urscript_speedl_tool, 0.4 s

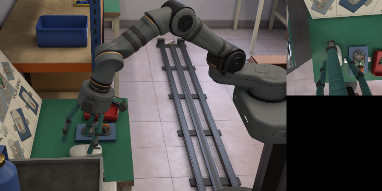R -169 787 960, -31 95 -8, -68 -16 72, 86. Camera 851, 2 54 84, 100 -4 0

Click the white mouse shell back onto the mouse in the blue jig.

speedl(in_tool([-0.007, -0.004, 0.025, -0.01, 0.00, -0.01]), a=5)
rq_move(84)
